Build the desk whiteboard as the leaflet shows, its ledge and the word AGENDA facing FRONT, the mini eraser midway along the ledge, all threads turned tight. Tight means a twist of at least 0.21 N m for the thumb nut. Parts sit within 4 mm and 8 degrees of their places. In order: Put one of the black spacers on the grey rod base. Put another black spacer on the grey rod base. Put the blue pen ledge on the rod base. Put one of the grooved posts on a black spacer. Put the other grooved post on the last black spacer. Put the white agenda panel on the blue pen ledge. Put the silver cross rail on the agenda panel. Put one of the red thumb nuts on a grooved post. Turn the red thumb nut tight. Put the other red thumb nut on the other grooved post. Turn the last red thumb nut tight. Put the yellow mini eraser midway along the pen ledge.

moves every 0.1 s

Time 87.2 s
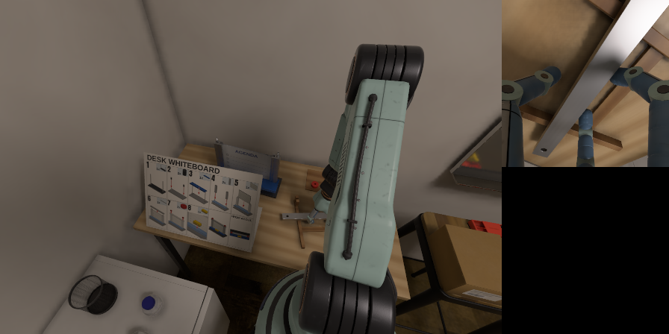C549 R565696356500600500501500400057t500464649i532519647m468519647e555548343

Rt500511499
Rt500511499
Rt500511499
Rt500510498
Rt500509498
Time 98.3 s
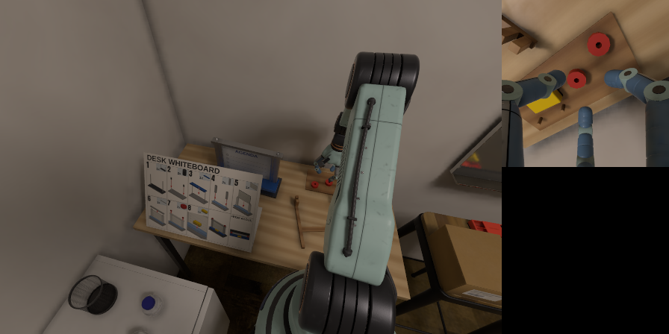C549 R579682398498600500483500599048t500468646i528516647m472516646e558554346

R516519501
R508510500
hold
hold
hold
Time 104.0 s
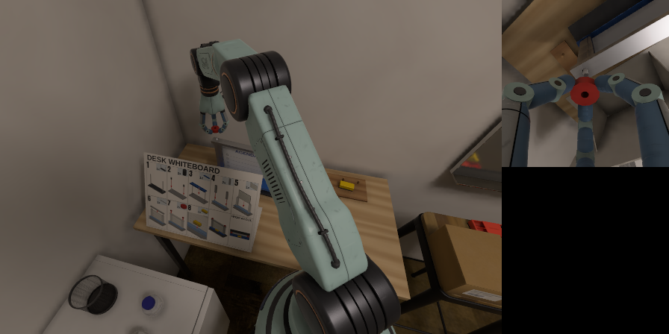C549 R464635416499600499516499401026t500479646i517510646m482511646e500551340

R500504500
R500505500
R500505500
R500506500
R500506500
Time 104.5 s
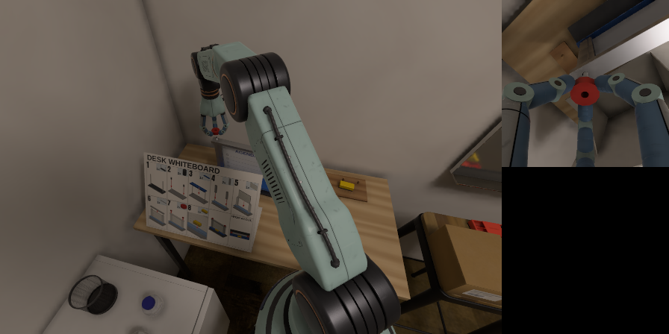C549 R464638416499600499516499401026t500479646i517510646m482511646e500551340

R500505499
R500505499
R500505500
R500505500
R500505500
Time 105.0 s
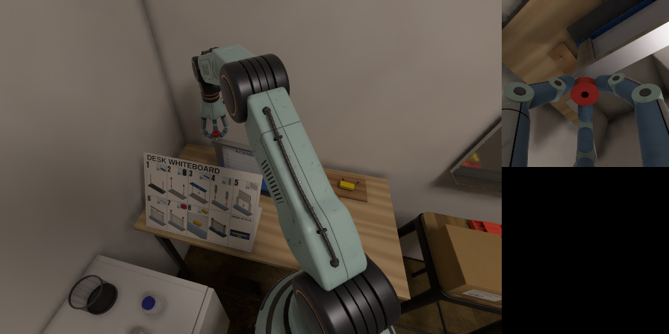C549 R464641416499600499516499401026t500479646i517510646m482511646e499552341

R500505500
R500505500
R500505500
R500504500
R500504500
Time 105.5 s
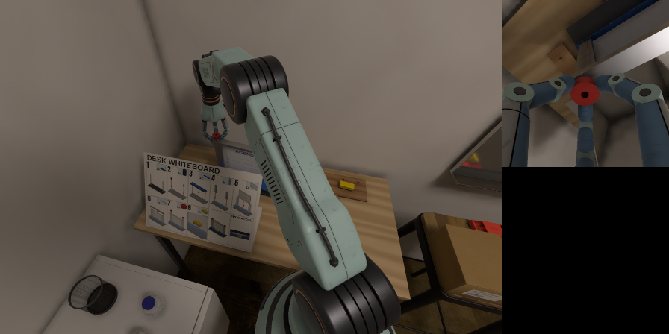C549 R464643416499600499516499401026t500479646i517510646m482511646e499553341

R500505500
R500505500
hold
hold
R499502500500505500500
R499502500500512500500
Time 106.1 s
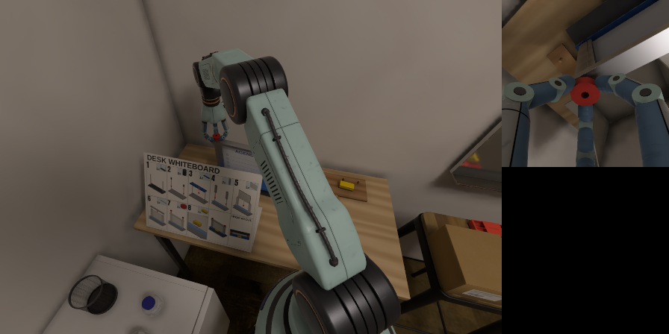C549 R464645416499600499513499401026t500479646i517510646m482511646e499554342

R500502500500523500500
R500502501500534500500
R500502501500545500500
R500502500500553500500
R500502500499558500500
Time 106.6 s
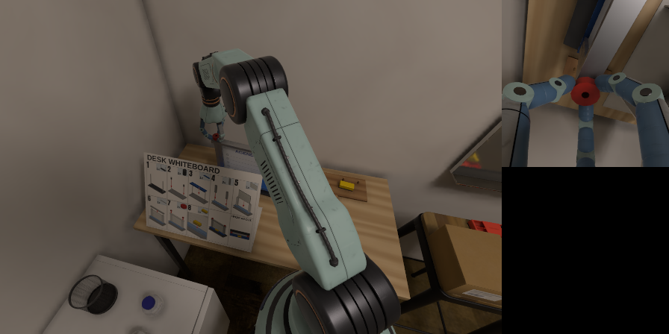C549 R464645416499600500457499410026t500479646i518510646m482511646e499553342

R500502500499559500500
R500502500500558499500
R500502500500558499500
R500503500500558500500
R500503500500559500500
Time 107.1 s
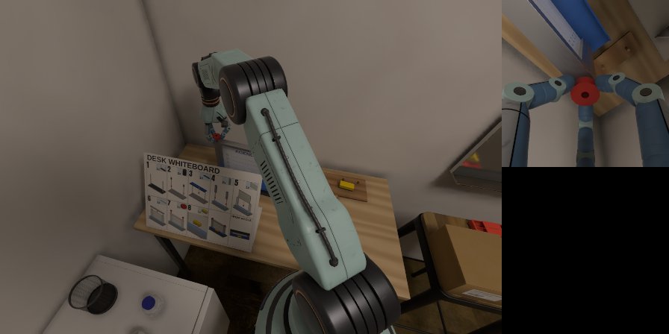C549 R464645416500600500400500495026t500479646i518510646m482511646e499553342

R500502500499559500500
R500502500499558500500
R500503500500558500500
R500502500500559500500
R500502500500559500500
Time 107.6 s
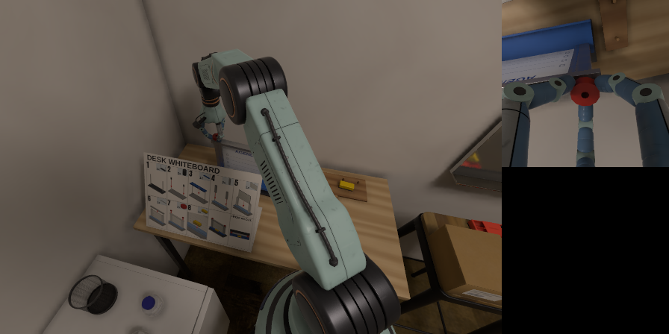C549 R464645416499600499459500591026t500479646i517510646m482511646e499554342

R500503500500558500500
R500502500500558500500
R500502500499558500500
R500503500499559500500
R500503500500559500500
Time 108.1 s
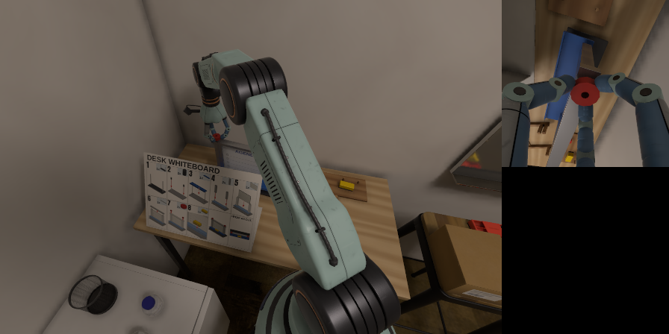C549 R464645416499600499560501580025t500479646i517510646m482511646e499554342

R499502500500559500500
R499502500500559500500
R500503500500559500500
R500502500500558500500
R500502500500559500500
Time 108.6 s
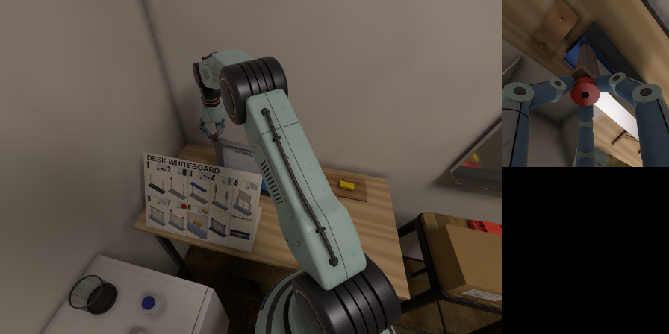C549 R464645416499600499600501494025t500479646i517510646m482511646e499554342

R499503500500556500500
R499502500499547500500
R500502500499534500500
R500503500500519500500
hold
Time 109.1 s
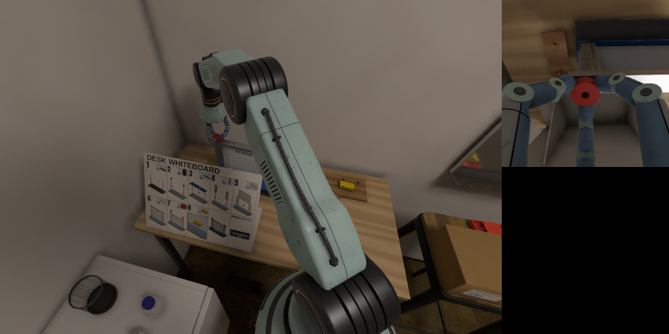C549 R464645416499600499563500422026t500479646i518510646m482511646e499554342

hold
R500500500
hold
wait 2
R500502500500499500500t500506498i490495496m509495496
R500503500500496500500t500503499i496498498m504498498
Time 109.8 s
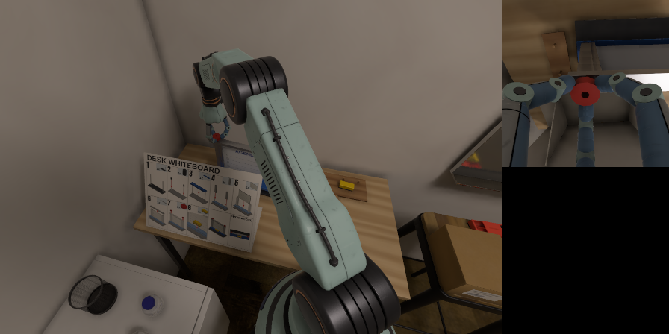C549 R464645416499600499563500422026t500479646i518510646m482511646e499553342

R500502500500488500500t500499500i501500500m499500500
R500502501500478500500t500497500i502501500m498502500
R500502500500463500500t500496500i503501500m497502500
R500501500500451500500t500498500
R500500500500446500500m499501500
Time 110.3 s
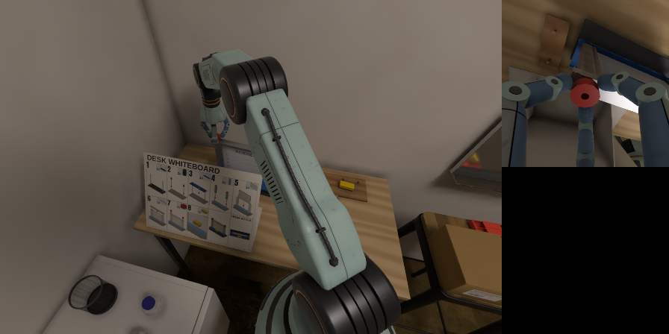C549 R464646416499600499594501465033t500475646i521512646m479513646e499554342

R500500500500445500500i502501500m499501500
R500500500500445500500t500499500
R500500500500445500500m499500500
R500501500500445500500
R500501500500445500500
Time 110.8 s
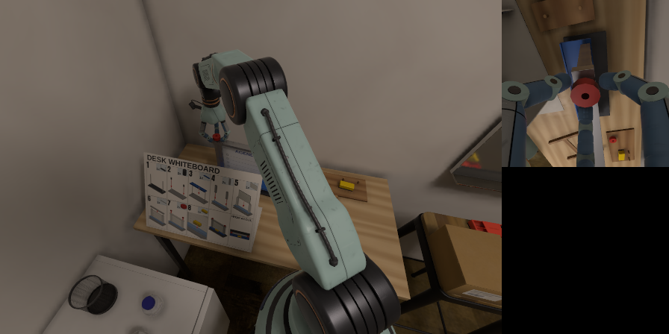C549 R464645416499600499584501554035t500474646i522513646m478513646e499554342

R500500500500445500500
R500500500500446500500
R500500500500445500500
R500500500500445500500
R500500500500446500500
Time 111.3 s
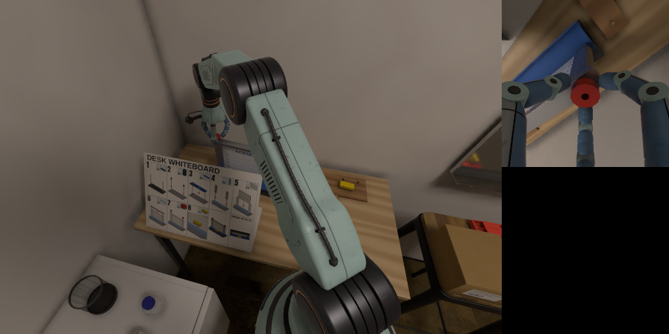C549 R464646416499600499487501599036t500474646i522513646m478513646e499554342

R500500500500446500500
R500500500500445500500
R500500500500444500500
R500500500500444500500
R500500500500445500500
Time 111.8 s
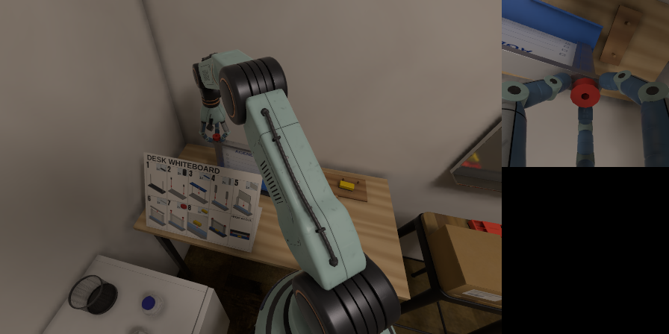C549 R464646416499600499408500540036t500474646i522513646m478513646e499554342

R500500500500445500500
R500500500500445500500
R500500500500445500500
R500500500500446500500
R500500500500445500500
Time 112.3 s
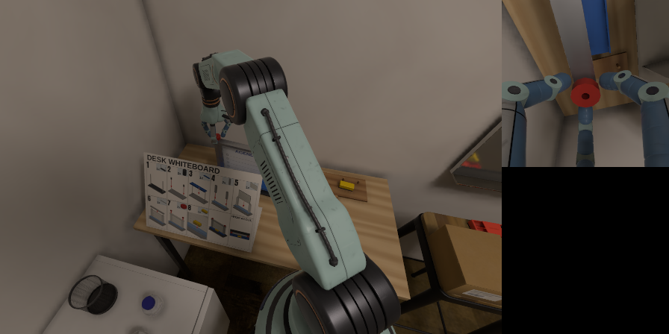C549 R464646416499600499418499443036t500474646i522513646m478513646e499554342

R500500500500445500500
R500500500500445500500
R500500500501446500500
R500500500501456500500
R500500500500468500500
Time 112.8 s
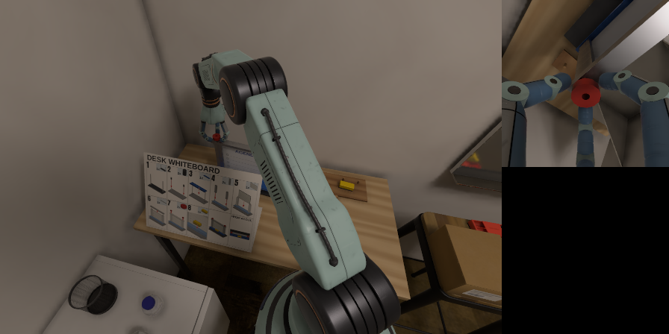C549 R464645416499600500500500400036t500474646i522513646m478513646e499554342

R500500500500483500500
hold
hold
Rt500504500i496498500m504498500
R500499500
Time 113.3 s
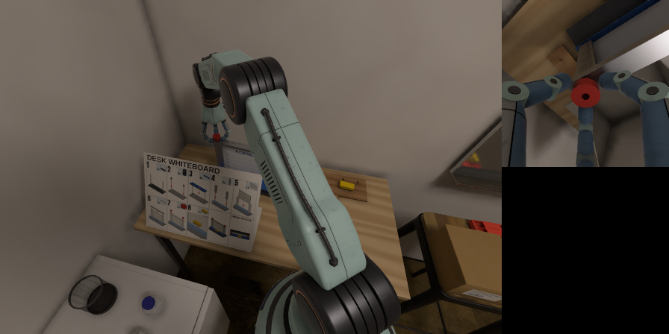C549 R464645416499600500515500401036t500474646i522513646m478513646e499554342

R500498500m504498500
R500497500500502500500t500504500i496498500m504498500
R500498500500506500500i500501500m499500500
R500499500500512500500t500499500i499499499m501499499
R500500500500522500500t500502498i494497497m506496497
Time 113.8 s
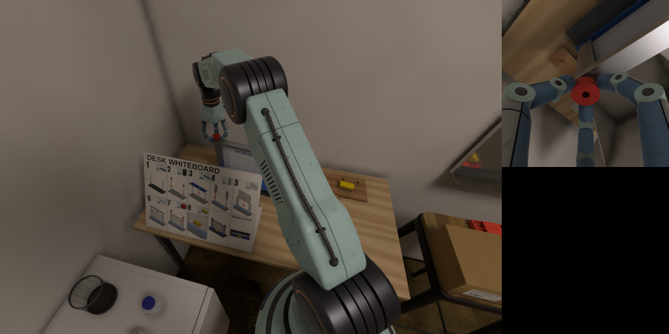C549 R464645416499600500508500400029t500479647i520511647m480512647e499553341

R500500500500533500500t500506497i490494495m510493495
R500500500500545500500t500506498i492496497m508494497
R500500500500553500500
R500499500500557500500i492497497
R500500500500558500500t500506498i491496497m509494496
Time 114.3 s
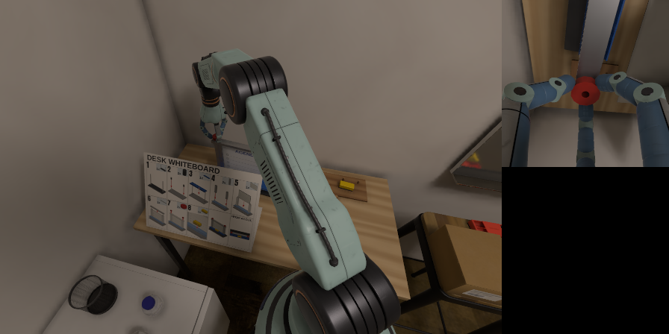C549 R464645416499600500429499429026t500479646i519510646m482511646e499553341

R500500500500558500500t500507497i490496496m510493495
R500500500500558500500t500508497i489495496
R500500500500558500500
R500500500500558501500m510493495
R500500500500558501500i489496495
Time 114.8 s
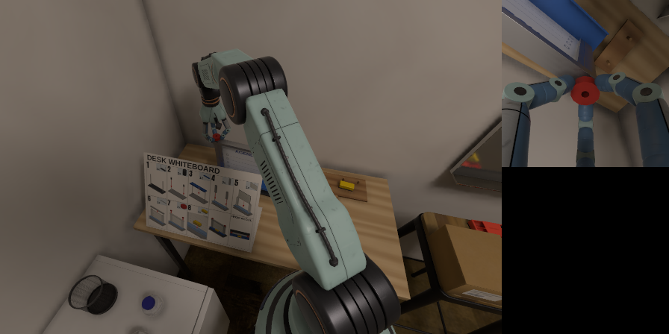C549 R464645416499600500404499529026t500479646i518510646m482511646e499553341

R500500500500558500500
R500500500499558500500
R500500500500558500500
R500500500500557500500
R500500500500558500500
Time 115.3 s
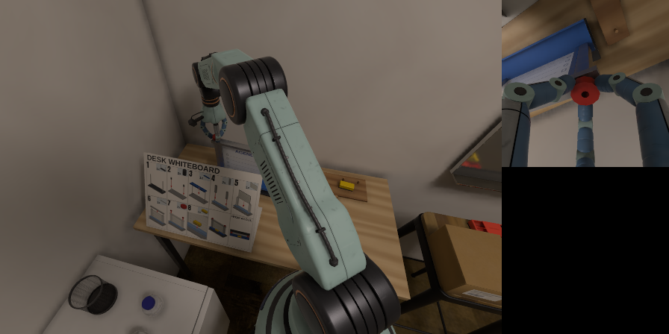C549 R464645416500600499481501598026t500479646i518510646m482511646e499554342

R500500500500558500500
R500500500500558500500
R500500500500558500500
R500500500500558500500
R500500500500557500500
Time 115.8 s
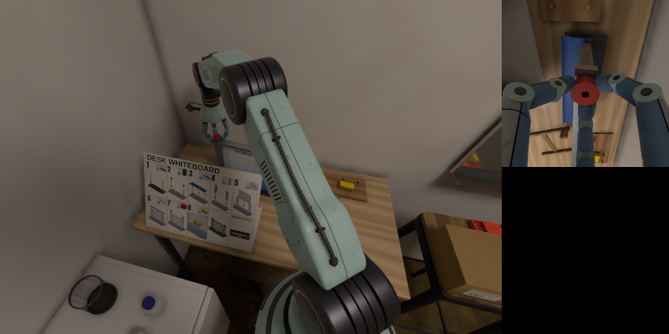C549 R464645416500600499570501571026t500479646i518510646m482511646e499554342

R500500500500557500500
R500500500500557500500
R500500500500558500500
R500500500500558500500
R500500500500556500500
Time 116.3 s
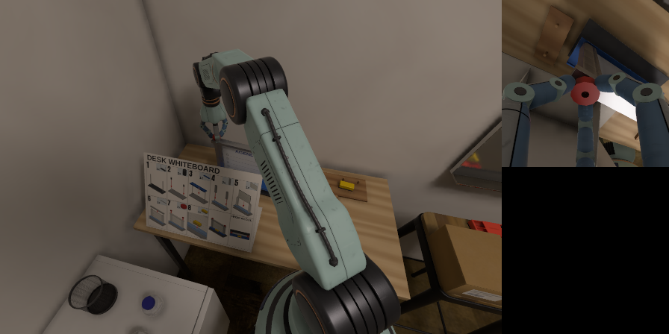C549 R464645416499600499592501461026t500479646i518510646m482511646e499554342

R500500500500545500500i490496496m510492495
R500500500500534499500
R500500500500518499500t500507497i492497497m508493496
R500500500500506500500t500505498i494498498m507495497
hold
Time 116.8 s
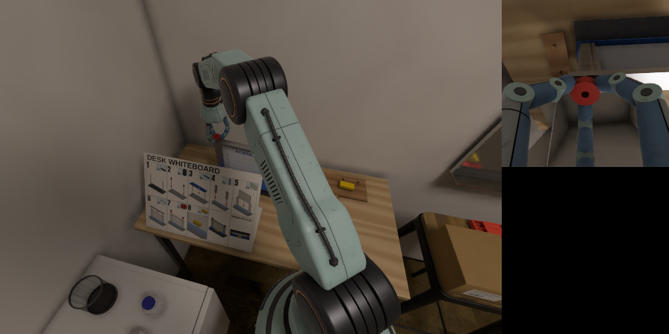C549 R464645416499600499561500421026t500479646i518510646m481510646e499554342

hold
R500500500500498500500t500503499i497499499m503497499
R500500500500495500500t500501500i499500500m501500500
R500500500500487500500t500498500i502501500m498501500
R500500500500478500500t500496500i504502500m497502500
